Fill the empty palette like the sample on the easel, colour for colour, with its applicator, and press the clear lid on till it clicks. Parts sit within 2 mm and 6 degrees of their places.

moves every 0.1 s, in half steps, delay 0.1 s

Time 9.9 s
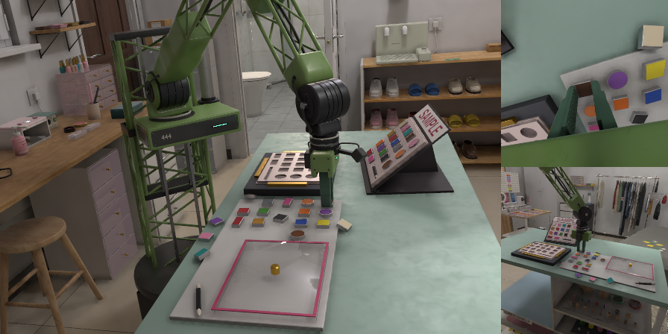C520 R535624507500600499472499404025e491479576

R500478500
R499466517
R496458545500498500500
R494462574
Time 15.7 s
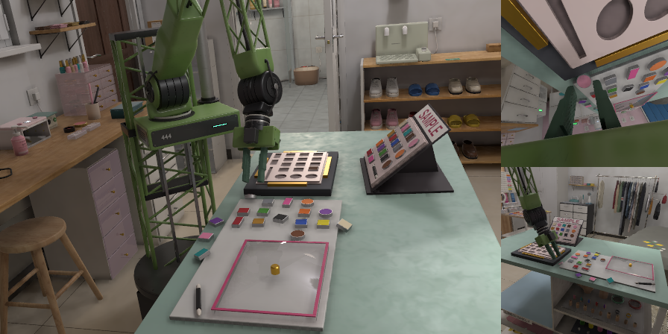C520 R492616530485584448593495464030e480454595

R498506492495486505500
R501504496
hold
R500500500
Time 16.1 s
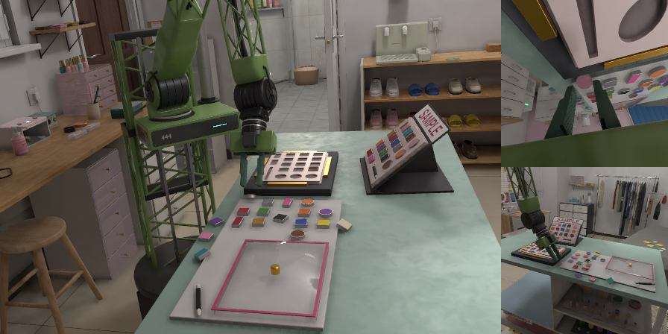C520 R490618527488581443597499477030e480456593

hold
R499504498502500499509
R500512494504500501500
R499518490
R499516490
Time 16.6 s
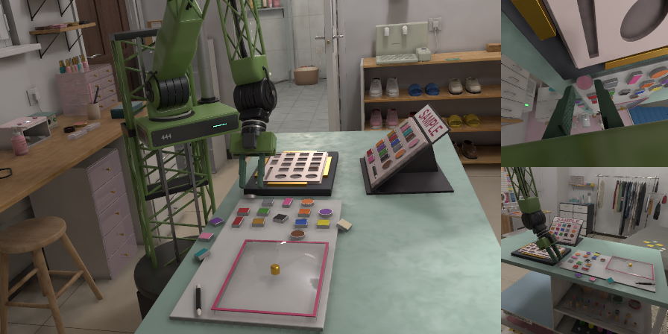C520 R490619527488582444597499477039e480457592

R497514490
R497514490
R498512492
R499506496
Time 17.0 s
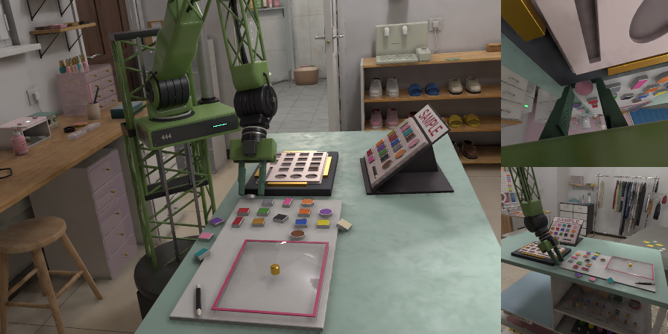C520 R490623524487582445597500477039e480460588

hold
hold
hold
R500500500500500500461
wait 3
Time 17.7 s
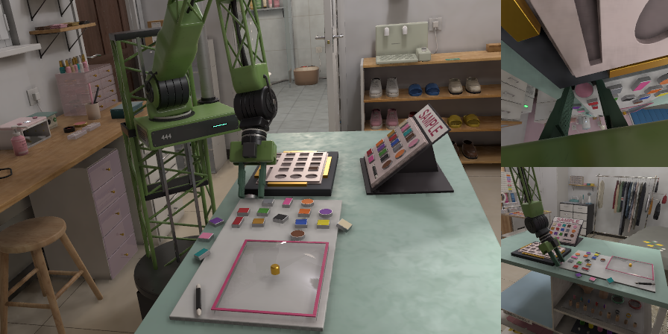C520 R490623524487582445597500477039e481461588

hold
hold
hold
hold
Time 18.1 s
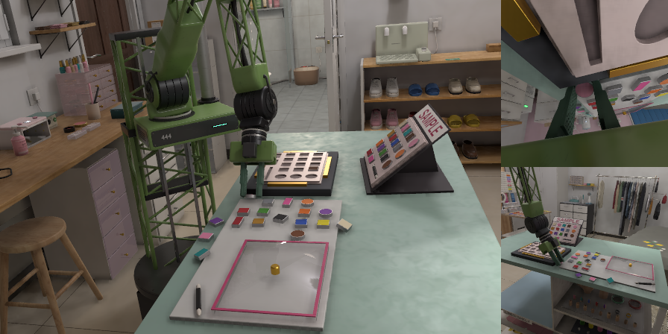C520 R490623524487582445597500477028e481461588

R501494504
R503482512
R504476515501506498500
R506478515505516495500
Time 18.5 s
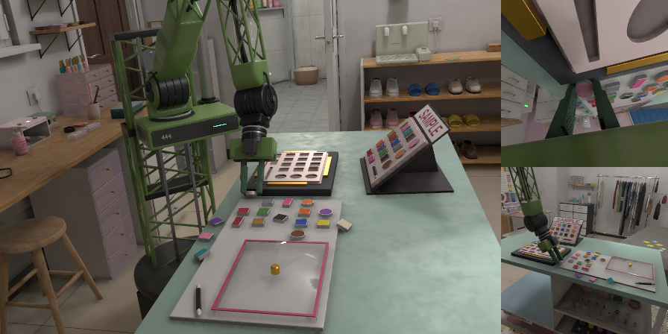C520 R490621525487582445597499477028e480459589

R512480511508526491500
R515478510507530490500
R520478511507532488500
R522482512509532487500
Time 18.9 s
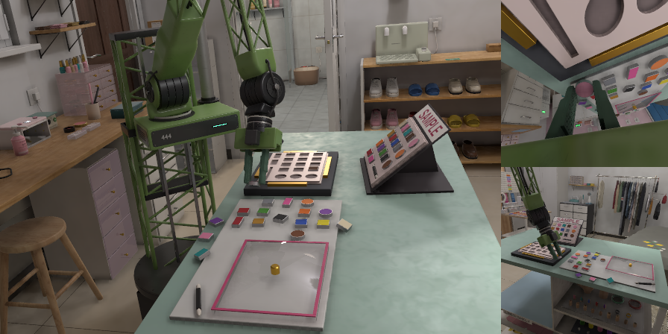C520 R493616528483586452591494458028e480455594

R526486511509532487500
R529492513507532490500
R531496514507532490500
R529500515509532487500
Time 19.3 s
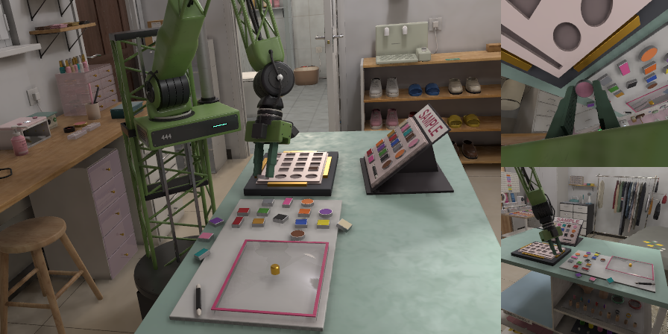C520 R499613531480590461577490437028e482453598

R530502512509532487500
R533502513507532488500
R535500513507532488500
R532500512509532487500
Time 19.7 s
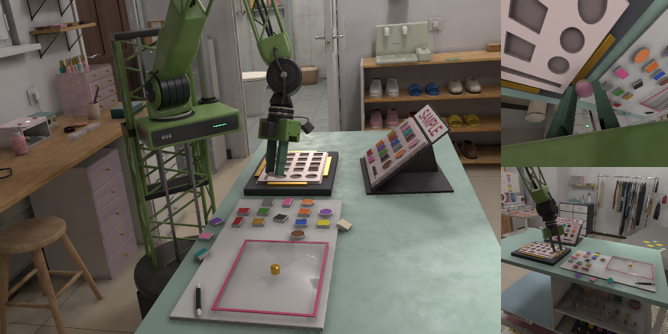C520 R506614534481594471557487419028e485454599

R532502512509532489500
R534502511509530489500
R534500511507530488500
R534502511507532488500
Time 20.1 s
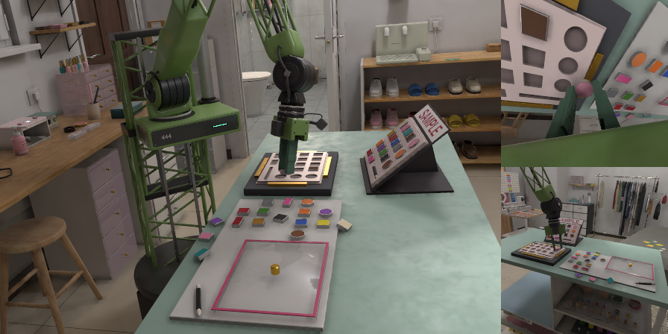C520 R514614536484597482535488407028e487455598

R534502511509532487500
R534502509509532487500
R534500509507532488500
R536502510507532488500
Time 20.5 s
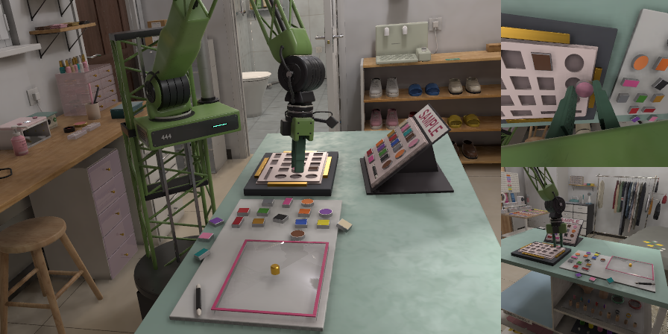C520 R521614538489599491510492401028e488456598

R534504509509532487500
R531506508509530487500
R523508508507526490500
R512510505504520493500
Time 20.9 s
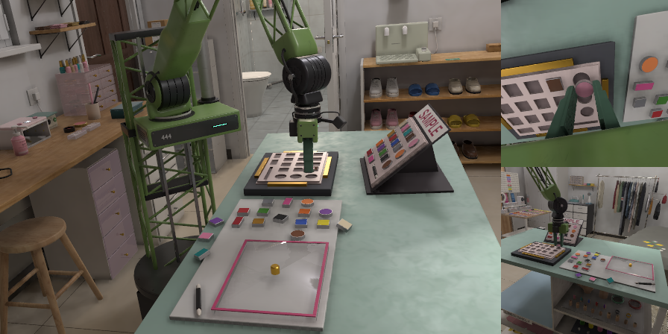C520 R528615540496600497489497401028e490458597

R504510501503514495500
hold
hold
hold
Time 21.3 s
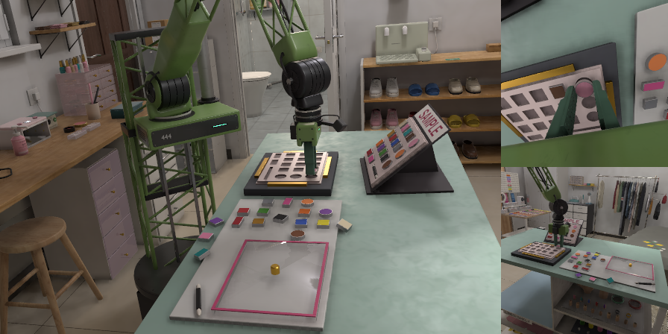C520 R529616541500600500478500402028e490459595

R500506500
R500512500
R500512500
R498508501
R500506500
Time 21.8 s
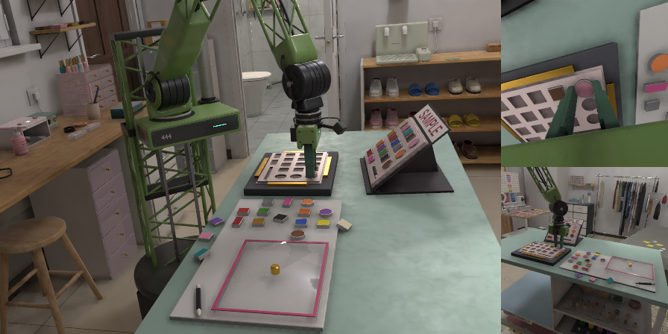C520 R529618541500600500478500402028e490460594

R500506500
R500504500
hold
hold
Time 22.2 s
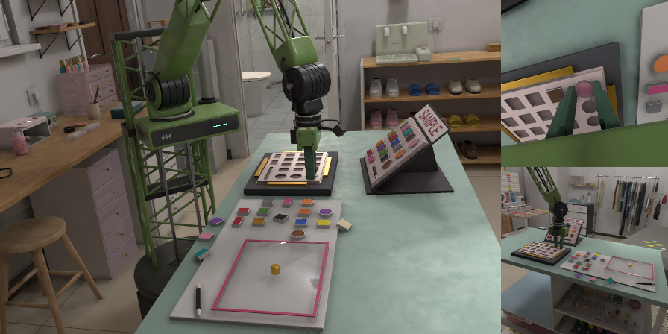C520 R529620541500600500478500402028e491461594

R500500500500500500510
R500500500500500500505
hold
hold
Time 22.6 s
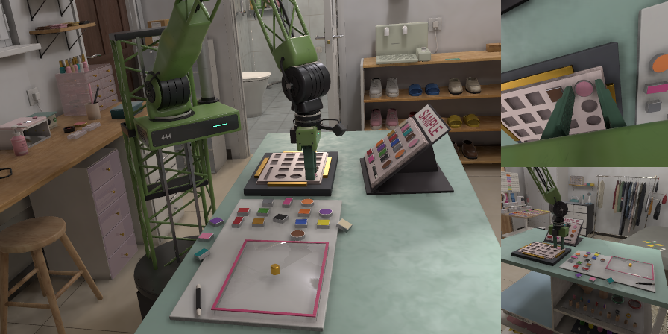C520 R529619541500600500478500402033e490461594

R500494500
R500482500
R490476486499504498500
R470482461500512494500
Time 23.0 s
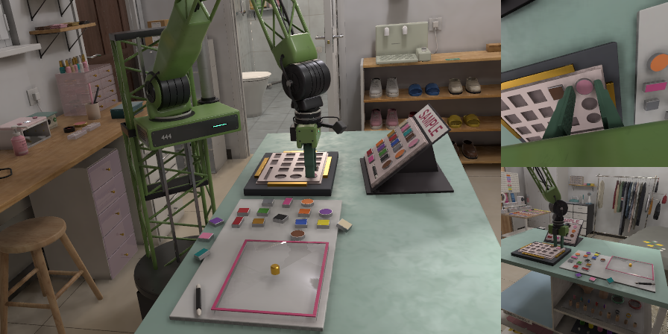C520 R529617540500600500478500403033e490460595

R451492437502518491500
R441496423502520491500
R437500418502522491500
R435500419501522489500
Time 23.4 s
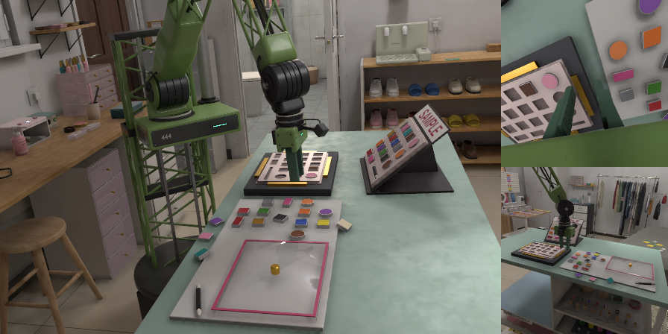C520 R518615526506600500465502407033e480460588

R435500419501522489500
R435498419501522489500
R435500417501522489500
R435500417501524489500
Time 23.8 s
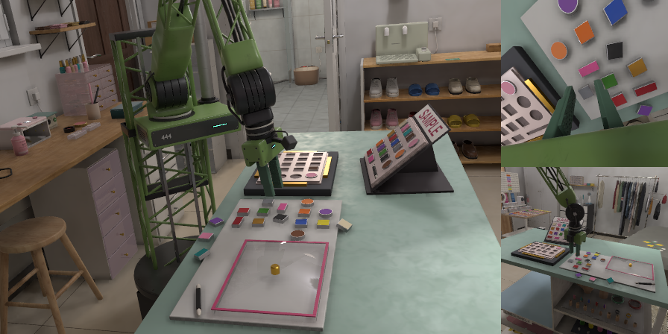C520 R504615508514599500450507414033e467463578

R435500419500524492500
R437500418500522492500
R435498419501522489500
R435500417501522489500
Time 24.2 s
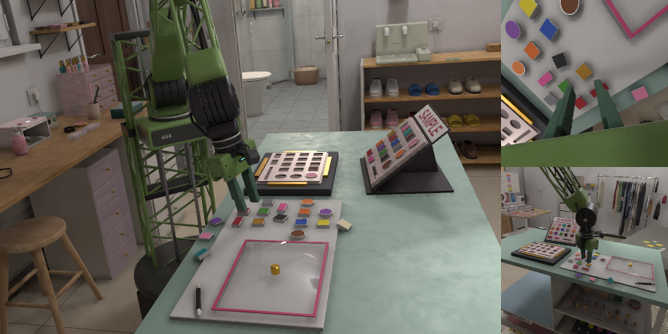C520 R489615490521598498436512424033e455468569

R435500417499522490500
R435500417499522490500
R437500418501522489500
R443502423502520491500
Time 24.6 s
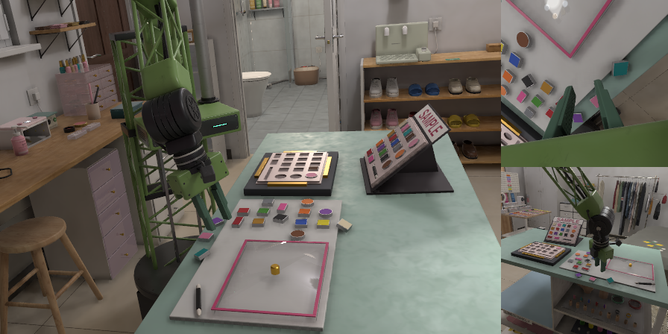C520 R474614472528596494425518436033e443475560

R456510440500518494500
R476516461498514494500
R493516481499508496500
hold
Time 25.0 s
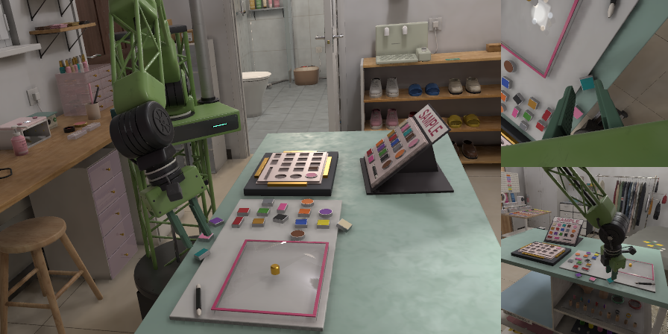C520 R466617461532594491419523446033e435482554

R499500498
hold
R500502500
hold
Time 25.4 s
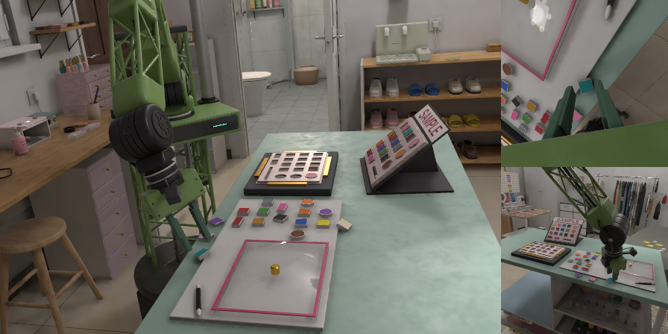C520 R466618460532594491419523446033e434483553

R500502500500500500497
R499508504502498499500
R498516509504496499500
R501520504504496499500
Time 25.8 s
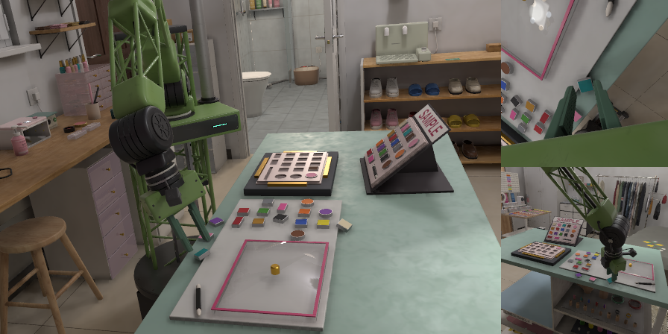C520 R466619461533594492420523445030e434484553

R504520501
R506518500
R506514500
R504510499
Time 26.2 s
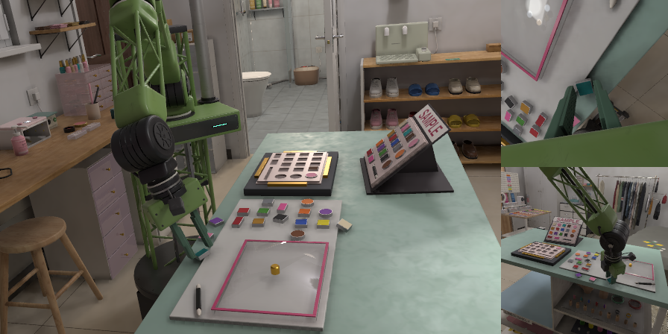C520 R467623461533594494420524445030e435487551

hold
hold
R500500500500500500470
R500500500
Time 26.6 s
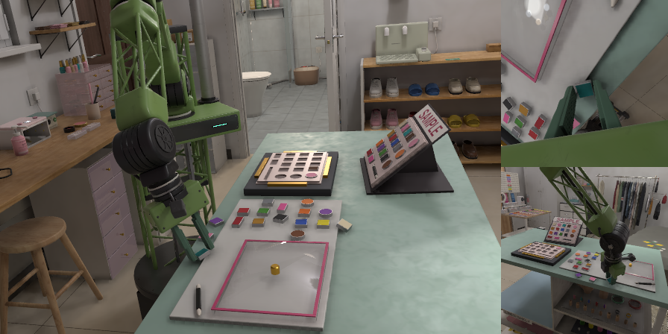C520 R467624461533594494420524445030e435487550

hold
hold
R498498501
R494486502
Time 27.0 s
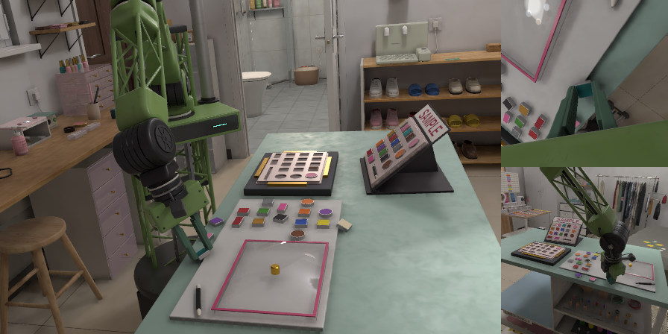C520 R467624461533594494420524445025e435487550

R493472504
R507460523499494502500
R526458547498488507500
R545468568498484509500
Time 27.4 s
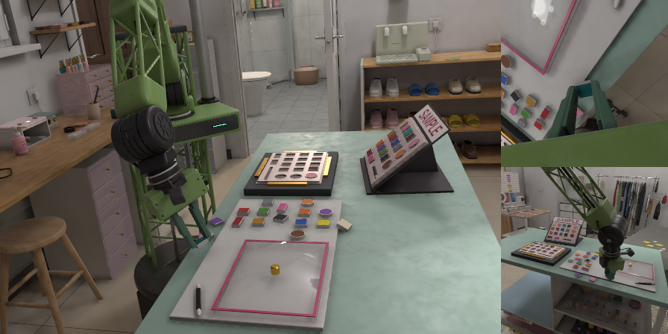C520 R468617464532595494422523442025e435483553

R552484581500482508500
R555496584500482508500
R558498585498482509500
R560498587498482509500
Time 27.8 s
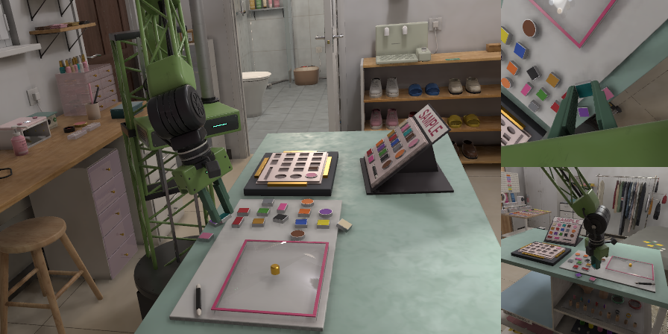C520 R480614482527596497429517432025e444472563

R558500587500482508500
R556500586500482508500
R558500585500482508500
R558500585498482509500
